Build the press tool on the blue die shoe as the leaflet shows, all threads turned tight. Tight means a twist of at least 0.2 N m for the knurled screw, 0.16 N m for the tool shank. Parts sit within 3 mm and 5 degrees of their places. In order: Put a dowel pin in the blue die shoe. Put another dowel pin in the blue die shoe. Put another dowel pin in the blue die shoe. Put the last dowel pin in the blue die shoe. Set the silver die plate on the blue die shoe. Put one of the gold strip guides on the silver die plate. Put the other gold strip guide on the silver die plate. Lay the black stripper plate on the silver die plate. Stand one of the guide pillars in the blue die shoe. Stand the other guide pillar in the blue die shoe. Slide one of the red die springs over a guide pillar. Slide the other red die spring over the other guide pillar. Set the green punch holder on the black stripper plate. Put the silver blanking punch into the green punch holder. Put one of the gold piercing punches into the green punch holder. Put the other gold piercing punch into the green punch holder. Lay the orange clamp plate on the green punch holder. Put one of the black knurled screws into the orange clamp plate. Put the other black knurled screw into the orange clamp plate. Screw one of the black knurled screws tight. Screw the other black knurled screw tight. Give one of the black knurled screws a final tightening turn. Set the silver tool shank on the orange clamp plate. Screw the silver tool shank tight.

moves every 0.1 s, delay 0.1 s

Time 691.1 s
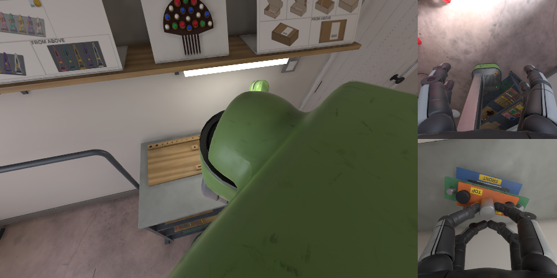C552 R562672416500600499400500496020t518482646i518518646m482506643r482493643e536606343 L425649106500600500418500557126t518574647i518426647m482426647r482574647e455611172 E440552

R508498496501560500500
R508498494500560500500
R506498492500560500500
R504498492500560500500
R503498490500561500500
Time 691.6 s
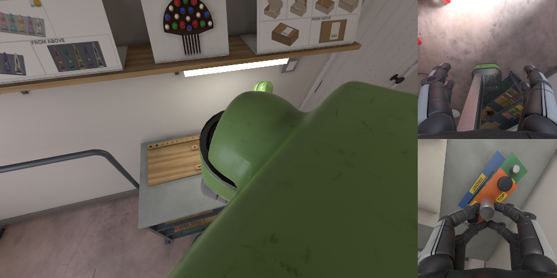C552 R566672413500600500452500588020t518482646i518518646m482506643r482493643e538608342 L425649106500600500418500557126t518574647i518426647m482426647r482574647e455611172 E440552

R501498490500560500500
R499498490500560500500
R497498490500560500500
R496498492500553500500
R497498495500531500500
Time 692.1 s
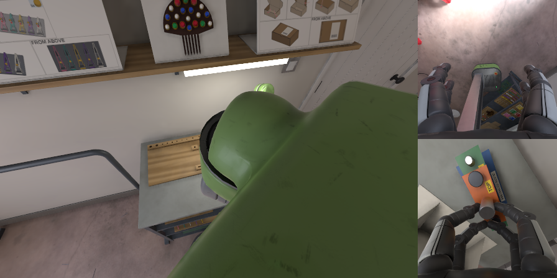C552 R566672409500600500557500582020t518482646i518518646m482506643r482493643e537614337 L425649106500600500418500557126t518574647i518426647m482426647r482574647e455611172 E440552

hold
R500498499500501501500t501509498i499489496m500499500r500501500
Rt501505499i499493498m500503502r500497502
Rm500503501
R499498499500500500500t500506498i499493498
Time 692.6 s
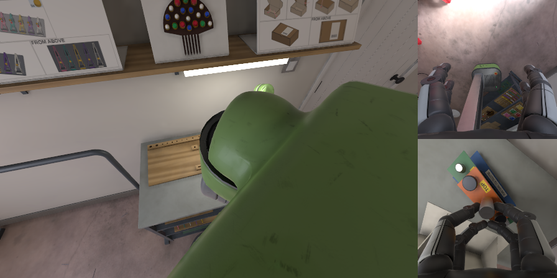C552 R566672408500600500570500571021t519482647i518518647m482508644r482492644e537615337 L425649106500600500418500557126t518574647i518426647m482426647r482574647e455611172 E440552

Rm500502500r500498500
Rt500504498i500495498m500501500r500499500
Rt500501499i500498499m500499500r500500499
Rt500499500i500501500m500499500r500501500
Rt500499500i500501500m500501500r500499500
Rt500498500i500502500m500502500r500498501
Rt500497500i500502500m500504500r500497500
Rt500495500i500505500m500509501r500492501
Ri500505500m500511502r500489502
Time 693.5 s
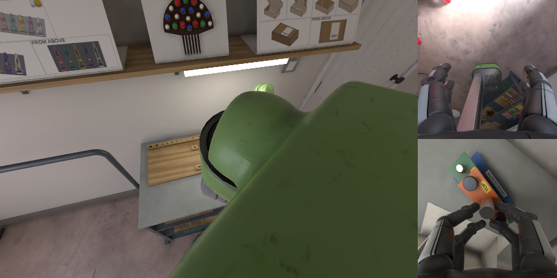C552 R566671408500600500570500571027t518478647i518521647m482511644r482489644e537615337 L425649106500600500418500557126t518574647i518426647m482426647r482574647e455611172 E440552

Ri500503500m500511502r500489502
hold
R501499499500496500500r500496501
R502499502500475500500m500502501
R504499506500453500500r500498500
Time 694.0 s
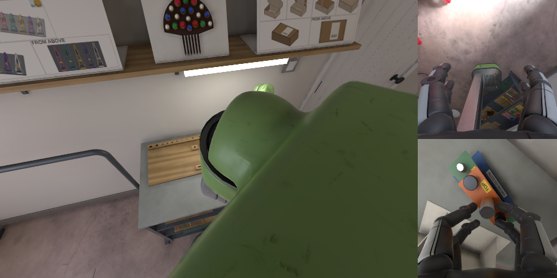C552 R566672408500600500566500575034t518475647i518525647m482523646r482477647e537615337 L425649106500600500418500557126t518574647i518426647m482426647r482574647e455611172 E440552

R503499508500442500500
R501499508500440500500
R499499508501440500500
R497499507501440500500
R495499507500440500500
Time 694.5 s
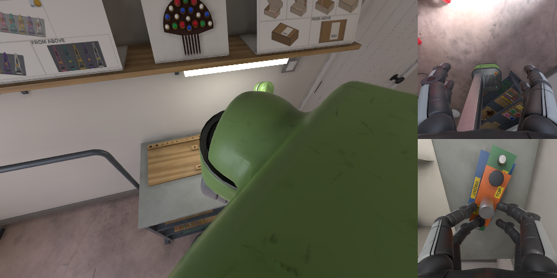C552 R567672413500600500465500594034t518475647i518525647m482524647r482475647e538609341 L425649106500600500418500557126t518574647i518426647m482426647r482574647e455611172 E440552

R494498506500440500500
R492498504501440500500
R491499502501440500500
R491500500500440500500
R491498499500440500500
